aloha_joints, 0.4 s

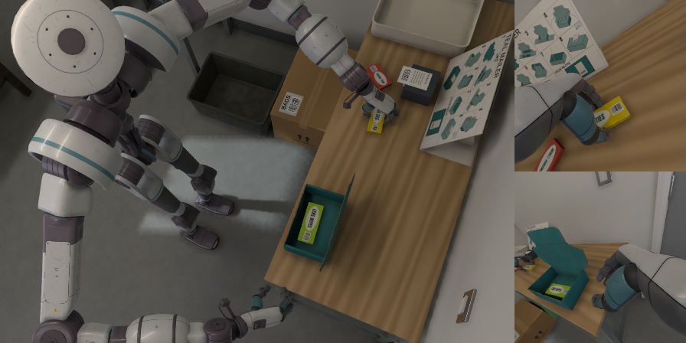R joints 28 65 -37 102 105 -34 9, 600 -284 945, -11 72 -69, 99 15 -1, 32, tips 21 32 153, 29 84 155, 6 84 154. L joints 55 62 -72 84 43 -37 46, 704 491 803, 0 1 -100, -100 -10 0, 49, tips 21 -21 153, 30 -90 154, 6 -91 154. Torso joints 561. Base. Camera 783 -402 2535, -23 28 -93, 91 39 -11
[0.955, 1.087, -1.253, 1.469, 0.757, -0.649, 0.807, 0.41, 0.021, -0.021, 0.153, 0.030, -0.090, 0.154, 0.006, -0.091, 0.154, 0.487, 1.139, -0.654, 1.778, 1.829, -0.590, 0.158, 0.27, 0.021, 0.032, 0.153, 0.029, 0.084, 0.155, 0.006, 0.084, 0.154, 0.561, 0.000, 0.000, 0.000]

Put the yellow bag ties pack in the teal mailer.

[0.995, 1.142, -1.221, 1.566, 0.804, -0.734, 0.786, 0.29, 0.022, -0.038, 0.150, 0.030, -0.080, 0.153, 0.006, -0.085, 0.153, 0.487, 1.138, -0.654, 1.777, 1.829, -0.591, 0.158, 0.27, 0.021, 0.032, 0.153, 0.029, 0.084, 0.155, 0.006, 0.084, 0.154, 0.562, 0.000, 0.000, 0.000]
